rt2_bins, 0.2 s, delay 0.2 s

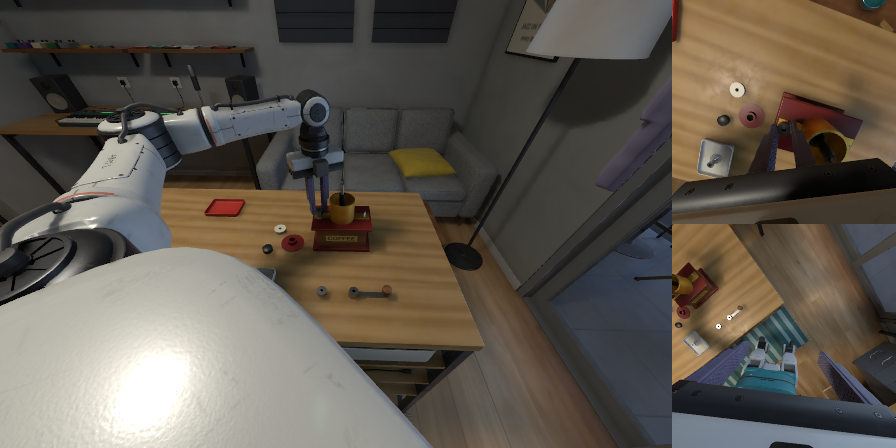R 370 -40 435, 0 0 -100, 0 -100 0, 128. L 433 462 121, 0 0 -100, 95 -33 0, 23. Base. Head 47 42. Camera 127 61 511, 51 54 -67, 73 -68 0

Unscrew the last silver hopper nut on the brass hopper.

0 128 128 128 128 128 128 0 128 128 128 128 128 213 255 128 128 128 128 128
